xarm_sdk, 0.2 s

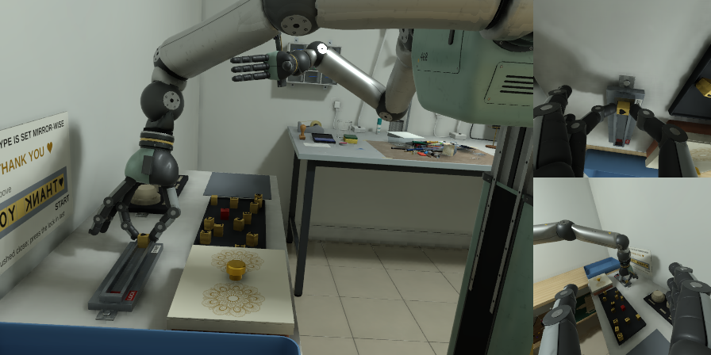R 454 -292 1124, 47 88 -7, 87 -47 -12, 126, tips 0 -75 145, 23 74 147, 0 74 147, -23 74 147. L 651 111 839, 7 31 -95, -100 1 -7, 17, tips 0 19 144, 23 -78 145, 0 -15 146, -23 -78 145. Base. Camera 474 819 1152, -5 -96 -27, -100 3 7
right.set_servo_cartesian([454.4, -292.4, 1123.7, -119.5, -81.9, 1.2])
right.set_gripper_position(850)
right.move_thumb(0.0, -75.3, 145.1)
right.move_index(23.0, 73.6, 146.7)
right.move_middle(0.0, 73.6, 146.7)
right.move_ring(-23.0, 73.6, 146.7)
left.set_servo_cartesian([651.1, 111.3, 839.3, -175.6, 18.2, -89.2])
left.set_gripper_position(111)
left.move_thumb(0.0, 19.2, 144.4)
left.move_index(23.0, -77.7, 145.3)
left.move_middle(0.0, -15.0, 146.3)
left.move_ring(-23.0, -77.7, 145.3)
base.move(0.0, 0.0, 0.0)

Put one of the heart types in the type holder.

right.set_servo_cartesian([454.3, -292.3, 1123.9, -120.1, -82.0, 1.8])
left.set_servo_cartesian([650.8, 111.4, 840.4, -175.5, 18.3, -89.1])
left.set_gripper_position(119)
left.move_thumb(0.0, 20.0, 144.4)
left.move_index(23.0, -77.6, 145.3)
left.move_middle(0.0, -15.8, 146.3)
left.move_ring(-23.0, -77.6, 145.4)
